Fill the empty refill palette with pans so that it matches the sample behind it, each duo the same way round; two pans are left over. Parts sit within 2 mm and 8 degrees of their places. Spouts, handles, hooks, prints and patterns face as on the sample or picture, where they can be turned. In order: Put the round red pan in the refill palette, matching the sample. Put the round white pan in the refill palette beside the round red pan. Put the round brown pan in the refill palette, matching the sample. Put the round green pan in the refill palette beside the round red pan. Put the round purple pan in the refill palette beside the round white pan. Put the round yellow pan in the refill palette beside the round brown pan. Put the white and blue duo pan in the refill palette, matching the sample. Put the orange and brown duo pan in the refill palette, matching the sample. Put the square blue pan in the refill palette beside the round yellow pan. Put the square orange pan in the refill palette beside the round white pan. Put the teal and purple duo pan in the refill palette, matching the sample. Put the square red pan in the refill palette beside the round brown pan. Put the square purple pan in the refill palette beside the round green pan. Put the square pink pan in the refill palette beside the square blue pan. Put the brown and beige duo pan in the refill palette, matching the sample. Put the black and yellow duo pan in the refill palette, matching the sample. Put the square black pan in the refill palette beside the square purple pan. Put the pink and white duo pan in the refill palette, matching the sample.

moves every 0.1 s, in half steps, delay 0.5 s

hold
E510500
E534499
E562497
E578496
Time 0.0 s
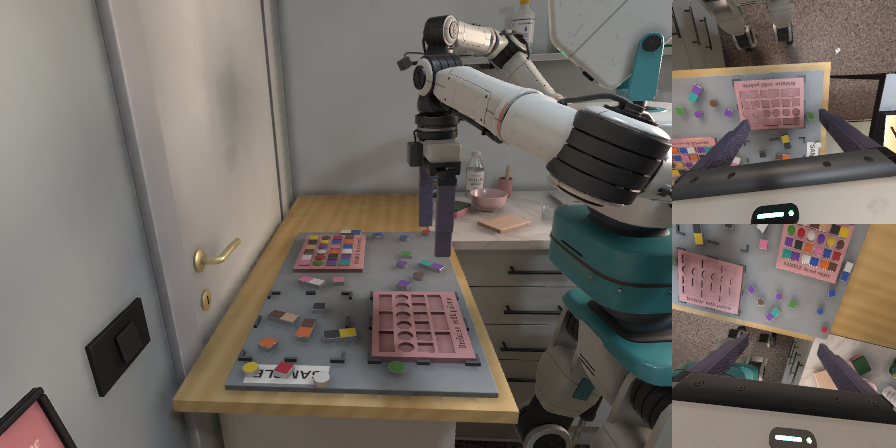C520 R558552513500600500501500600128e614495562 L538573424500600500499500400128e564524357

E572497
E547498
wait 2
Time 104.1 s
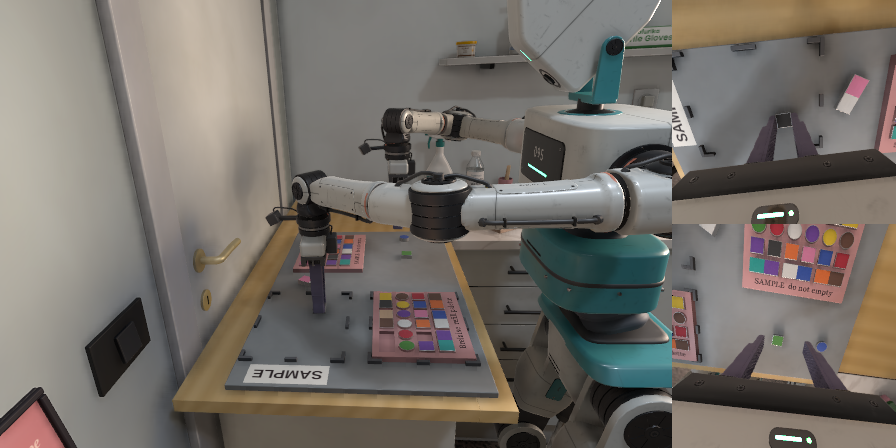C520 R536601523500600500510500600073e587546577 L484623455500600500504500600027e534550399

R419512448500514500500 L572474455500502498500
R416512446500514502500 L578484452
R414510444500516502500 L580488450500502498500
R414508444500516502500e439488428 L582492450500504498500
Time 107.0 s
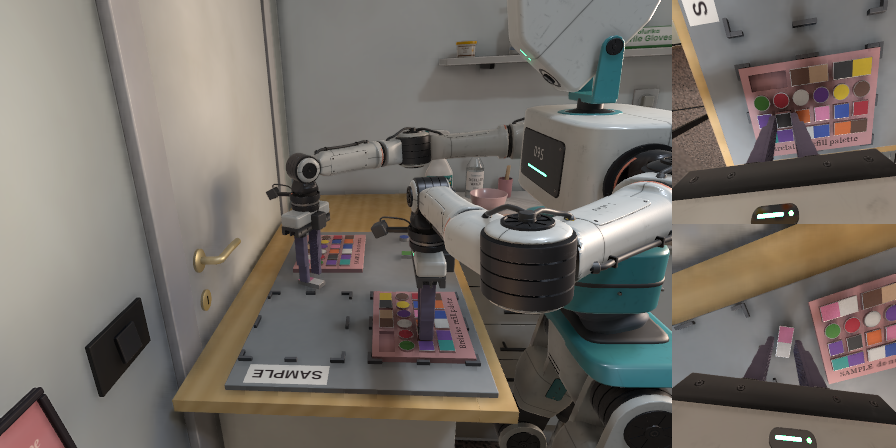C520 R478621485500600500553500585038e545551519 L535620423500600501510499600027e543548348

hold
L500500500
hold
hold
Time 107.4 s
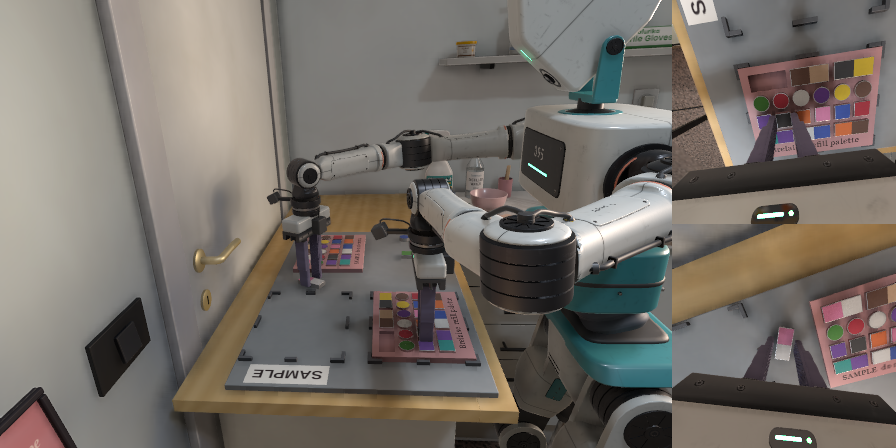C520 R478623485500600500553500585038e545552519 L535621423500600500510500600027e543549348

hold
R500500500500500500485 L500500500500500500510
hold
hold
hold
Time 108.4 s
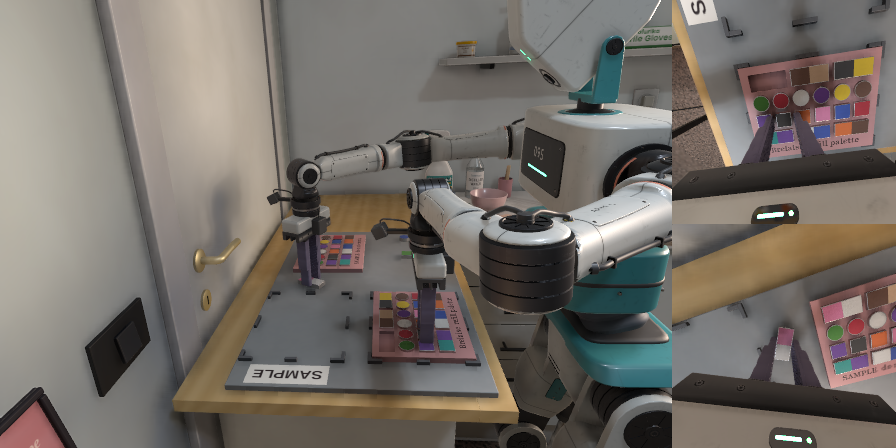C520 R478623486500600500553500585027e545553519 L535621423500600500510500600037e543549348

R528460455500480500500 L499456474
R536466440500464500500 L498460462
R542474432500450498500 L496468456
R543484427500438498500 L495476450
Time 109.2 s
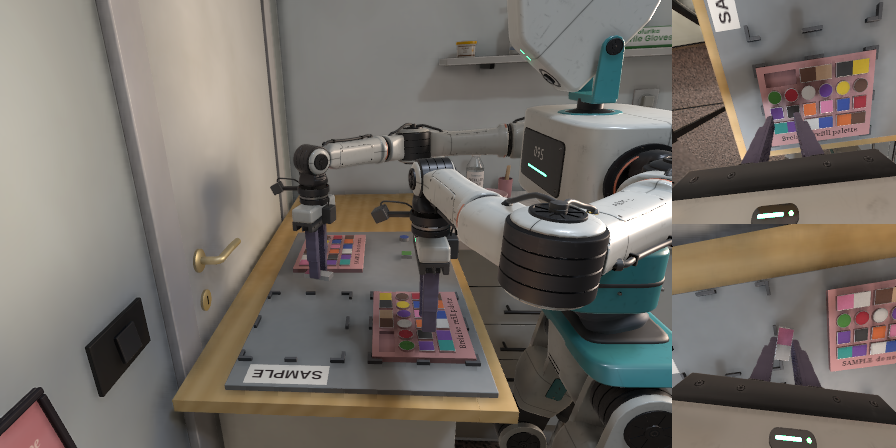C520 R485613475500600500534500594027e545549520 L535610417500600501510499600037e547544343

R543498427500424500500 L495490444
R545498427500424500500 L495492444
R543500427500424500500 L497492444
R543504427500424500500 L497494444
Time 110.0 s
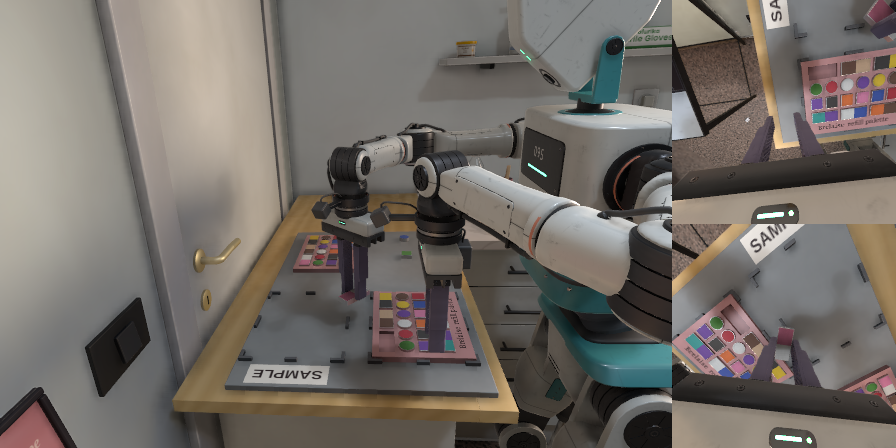C520 R505610440500600500424500565027e544547504 L532604391500600501510499600037e566543324

R517528472500478500500 L495496444
R507526487498488500500 L495496446
R502520496 L497498446
R500514502 L497498450
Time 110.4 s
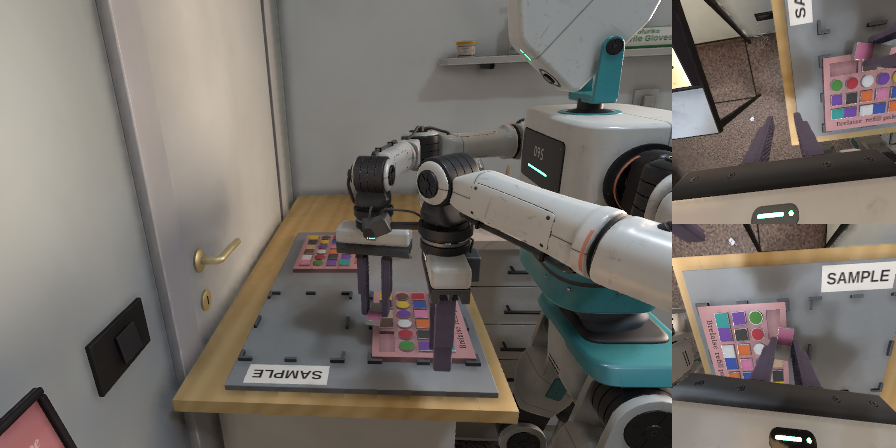C520 R514612426501600500403501525027e545547496 L531602380500600501510499600037e573544319

R500510502 L496498458
L498500476
L499500492
hold
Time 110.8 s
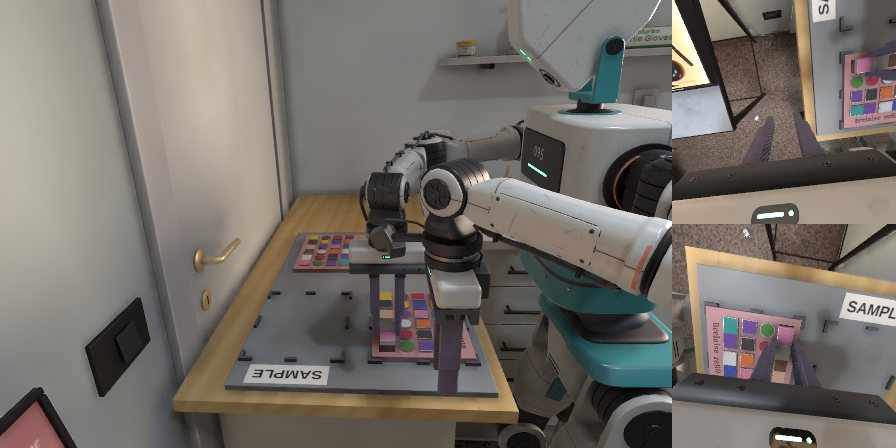C520 R517618420500600500400500510027e546551490 L530602366500600501510499600037e584545315

hold
R498502498
R498506498
R500508498
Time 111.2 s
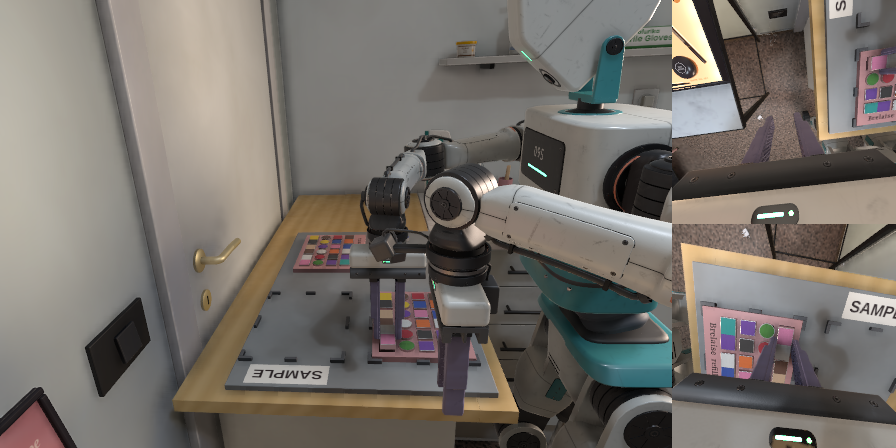C520 R517619421500600500400500510027e546551490 L530602360500600501510499600037e588545313

R500508500
R500506500
hold
R500502500502502500500
hold
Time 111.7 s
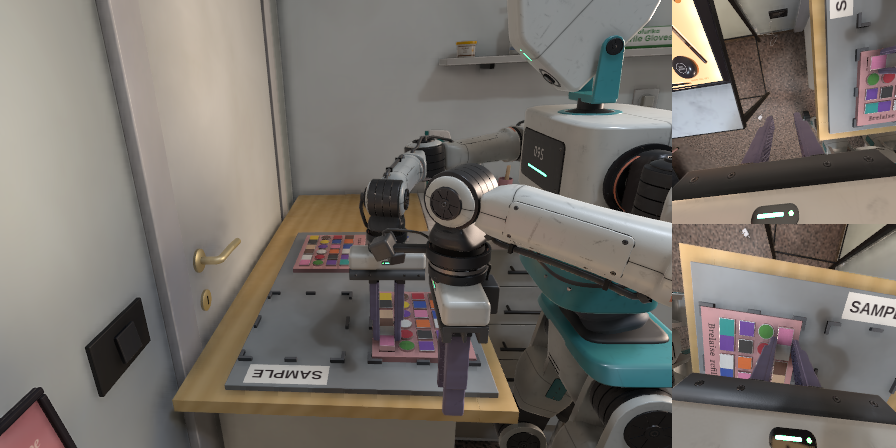C520 R517620420500600500401500510027e546552490 L530602360500600500510500600037e588545313

R500502500500500500500
hold
hold
hold
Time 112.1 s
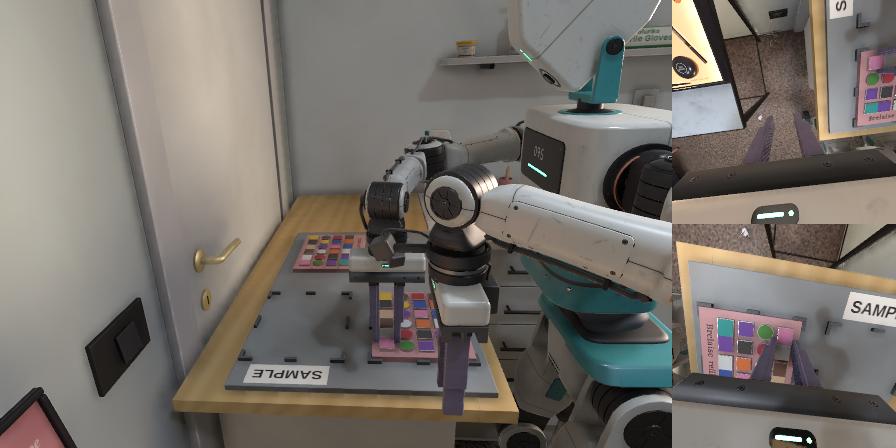C520 R517621420500600500401500510027e546552490 L530601360500600500510500600037e588545313

R500502500500500500510
hold
hold
hold
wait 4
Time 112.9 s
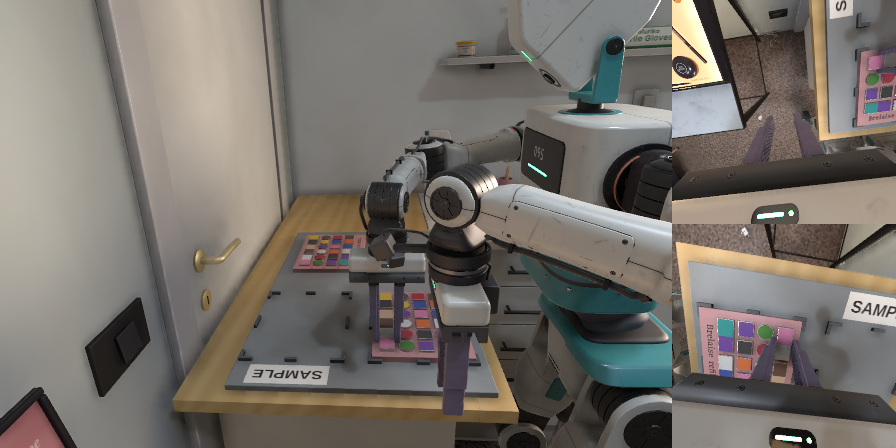C520 R517621420500600500401500510027e547552489 L530602361500600500510500600037e588545313

R502488500
R502470502
R499448508 L500500500
R500432520500500500540e494462521
R504426544500500500540e490458545
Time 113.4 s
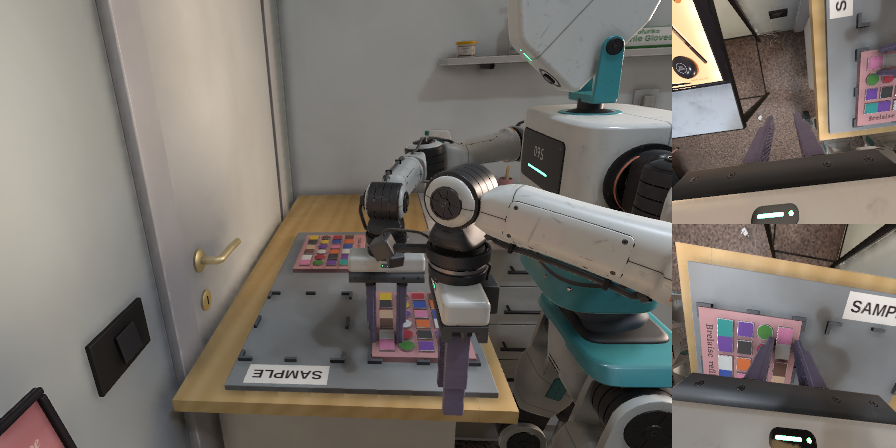C520 R517621421500600500401500510037e547552490 L530602361500600500510500600037e588545313

R507428570500500500540e491460573
R509442590500500498540 Le498506502
R510454600502500498540
R510464604502500498529
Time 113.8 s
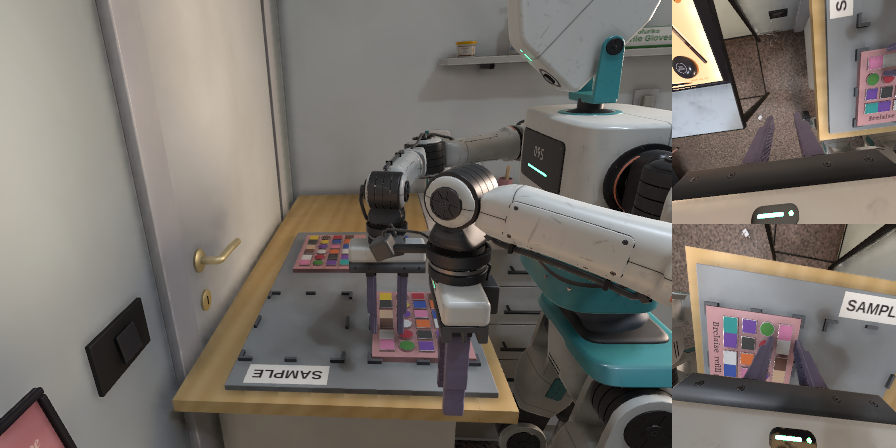C520 R517613422500600500401500510037e546547492 L530602360500600500510500600037e588545313

R512476607
R511480609
R511486609
R512490599
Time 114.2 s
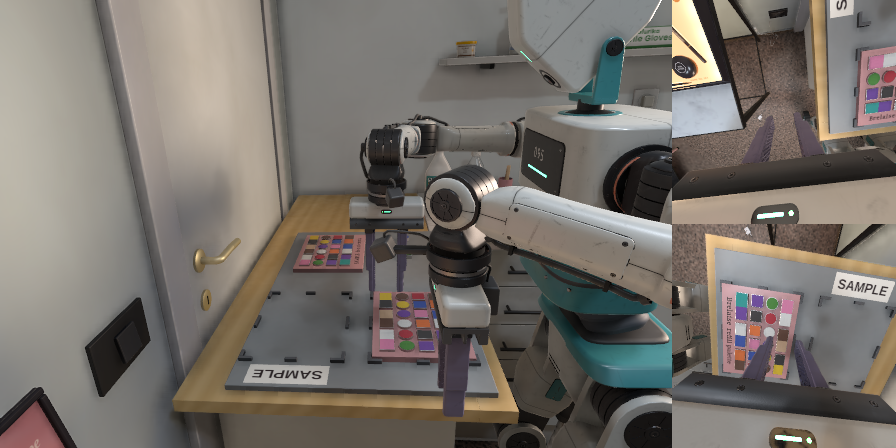C520 R518598438500600500401500511062e544540511 L530601360500600500510500600037e588545313

R508494586e533488575
R507496568e530478555
R505498548e524486542
R502500524
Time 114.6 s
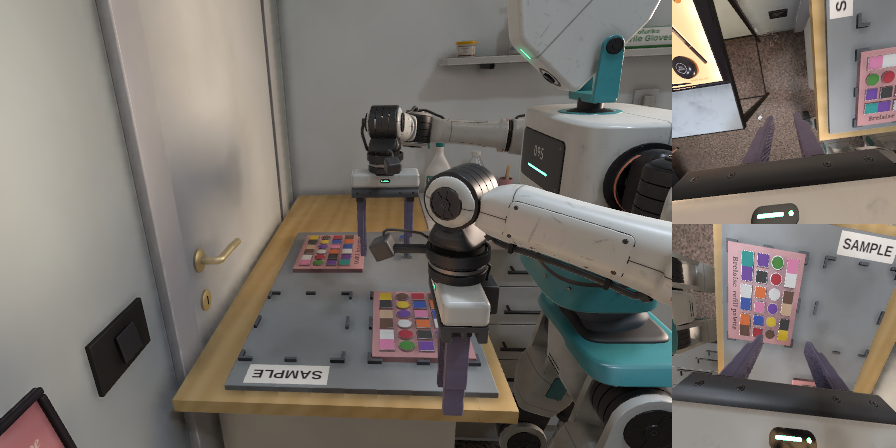C520 R521592462500600500401500510081e549540533 L530602360500600501510500600037e588545313

R501500508
R500500500500500500500
hold
hold
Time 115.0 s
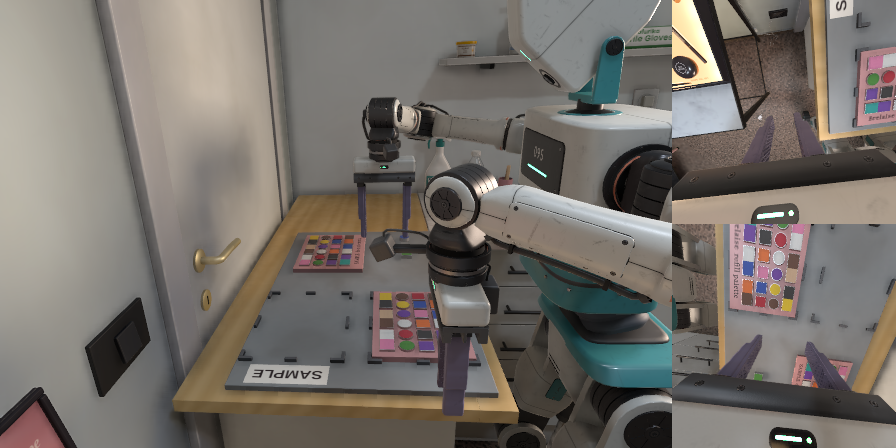C520 R522591479500600500401500511081e555537546 L530602360500600500510500600037e588545313

hold
hold
hold
hold
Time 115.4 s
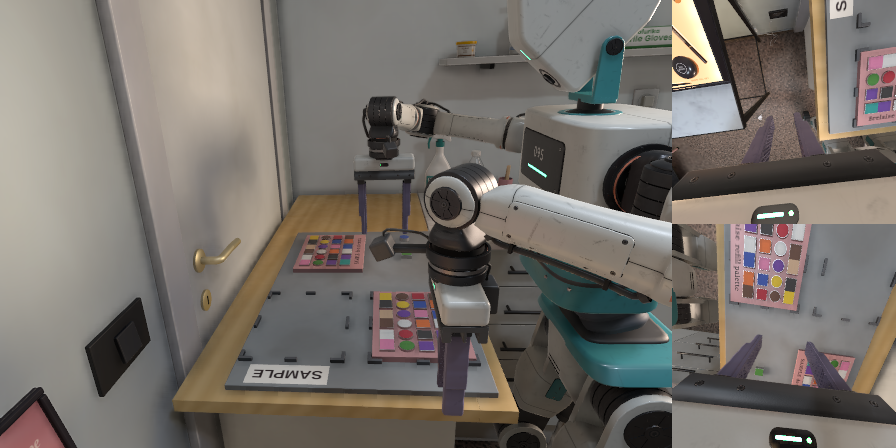C520 R523591481500600500401500510081e556537547 L530602360500600500510500600037e588545313

hold
hold
hold
hold
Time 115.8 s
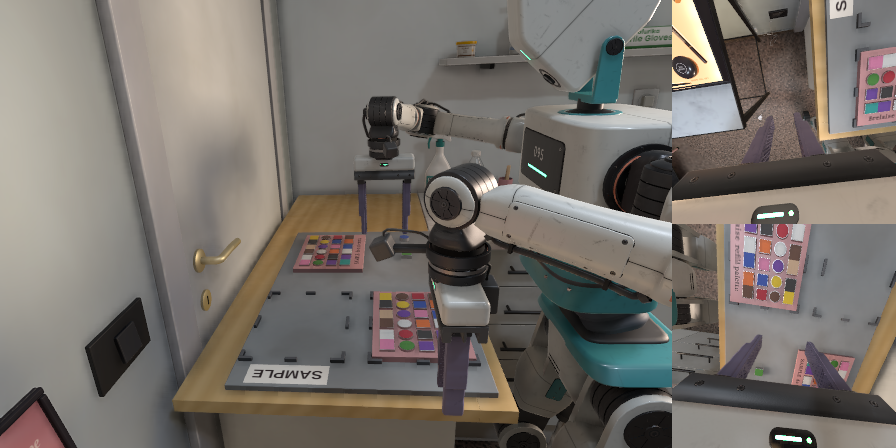C520 R523591481500600500401500510081e556537547 L530602360500600500510500600037e588545313

hold
hold
hold
hold
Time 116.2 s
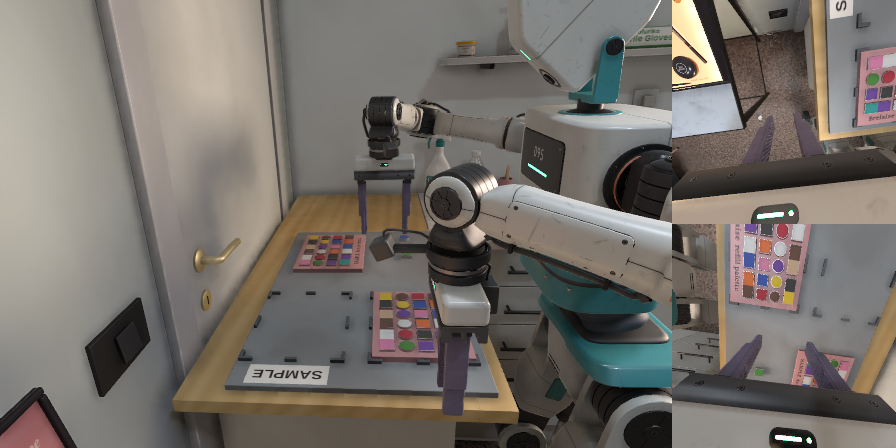C520 R523591481500600500401500510081e556537547 L530602360500600500510500600037e588545313

done
